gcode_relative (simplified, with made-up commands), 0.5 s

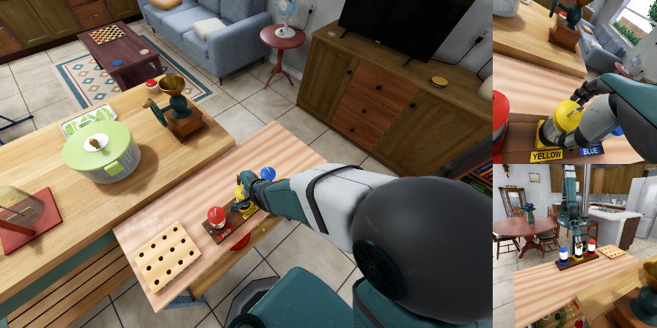R 180 474 138, -13 10 -99, 48 88 3, 63, tips 14 8 124, 24 85 125, 6 86 125. Base. Head 50 57. Camera -15 227 805, 35 42 -84, 77 -64 0

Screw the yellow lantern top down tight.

G91 G1 X-2.5 Y-0.6 Z-1.7 A-18.2 B-32.6 C50.2 S54.9
M100 (thumb) 0.2 5.0 0.0
M100 (index) 0.2 -5.8 0.1
M100 (middle) 0.0 -6.2 0.0
